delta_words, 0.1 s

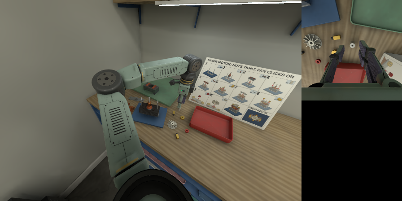R 183 425 451, 0 100 0, 45 0 89, 39. Base. Head 3 42. Camera 1349, 0 67 74, 100 0 0

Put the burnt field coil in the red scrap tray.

R left 19 up 43 near 4 ccw 2 open 35 B500500500
